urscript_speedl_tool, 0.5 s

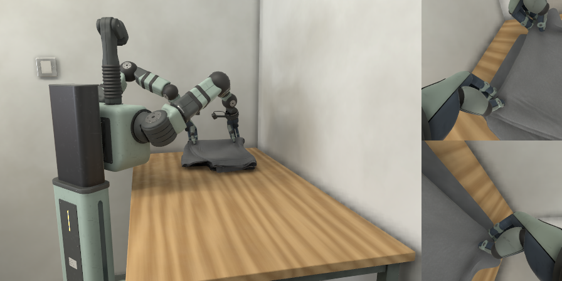R 109 331 1610, 20 94 -28, 2 28 96, 2, tips 14 25 105, 18 41 105, 4 39 105, -10 39 103. L -79 332 1581, 19 94 -27, -25 -22 -94, 2, tips 16 -29 105, 19 -45 106, 2 -40 107, -10 -39 103. Base. Camera 419, 0 20 98, 100 1 0

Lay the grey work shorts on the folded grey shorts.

speedl(in_tool([0.008, 0.047, 0.015, 0.25, -0.04, -0.04]), a=5) # right
rq_move(255) # right
set_thumb([0.000, 0.000, 0.000]) # right
set_index([0.000, 0.000, 0.000]) # right
set_middle([0.000, 0.000, 0.000]) # right
set_ring([0.000, 0.000, 0.000]) # right
speedl(in_tool([-0.021, -0.045, 0.015, -0.23, 0.12, -0.03]), a=5) # left
rq_move(253) # left
set_thumb([0.000, 0.000, 0.000]) # left
set_index([0.000, 0.000, 0.000]) # left
set_middle([0.000, 0.000, 0.000]) # left
set_ring([0.000, 0.000, 0.000]) # left
set_base([0.000, 0.000, 0.000])
